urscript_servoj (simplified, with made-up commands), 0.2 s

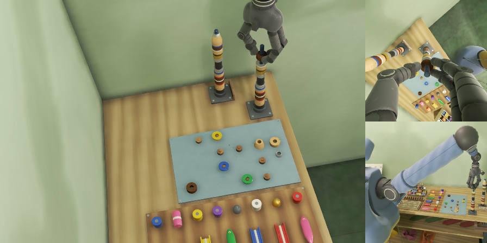R joints 3 126 -15 108 -68 31 -35, 516 -734 266, 0 0 -100, -80 60 0, 21, tips 0 -23 176, 15 20 177, -15 21 177. Torso joints 570. Base. Camera 696 201 1220, 5 -60 -80, -99 6 -11
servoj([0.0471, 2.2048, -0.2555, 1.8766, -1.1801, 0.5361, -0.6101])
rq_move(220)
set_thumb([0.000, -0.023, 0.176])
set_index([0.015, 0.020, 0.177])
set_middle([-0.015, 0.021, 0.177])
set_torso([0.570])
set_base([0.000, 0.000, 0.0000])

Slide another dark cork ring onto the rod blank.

servoj([0.0413, 2.1807, -0.2661, 1.8893, -1.1654, 0.5024, -0.5968])
rq_move(245)
set_thumb([0.000, -0.011, 0.172])
set_index([0.015, 0.010, 0.174])
set_middle([-0.015, 0.011, 0.174])
set_base([0.000, 0.000, 0.0001])
